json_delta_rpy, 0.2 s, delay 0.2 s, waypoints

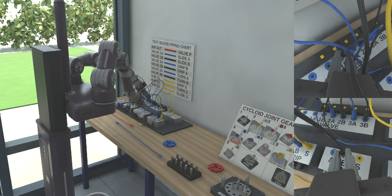R 524 131 838, 69 29 -66, 38 -92 -1, 12. L 661 252 839, 45 -45 -77, -69 -72 2, 12. Base. Camera -572 -1418 1517, 56 77 -31, 81 -59 1

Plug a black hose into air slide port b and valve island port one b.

{"right": {"position": {"x": 1.0, "y": -1.3, "z": 0.9}, "grip": 0.00}, "left": {"position": {"x": 0.4, "y": -0.9, "z": 1.6}, "rotation": {"roll": 0.6, "pitch": -0.1, "yaw": 0.1}, "grip": 0.00}, "base": {"forward": 0.2, "left": 0.9, "turn_left": 0.0}}
